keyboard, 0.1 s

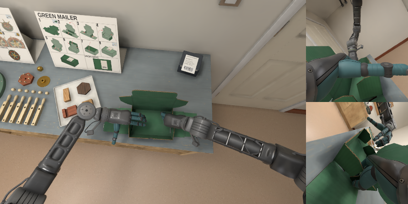R 92 777 208, 2 88 48, -100 -2 8, 0, tips 15 37 124, 22 49 119, 4 50 113, -13 81 121. L -92 713 163, 47 88 -2, -88 47 4, 96, tips 109 15 65, 21 -102 126, 4 -106 125, -13 -102 122. Base. Head 0 69. Camera 1618, 0 93 36, 100 0 0

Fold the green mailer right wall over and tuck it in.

L> d1 f6 s1 thumb 1 -1 -2
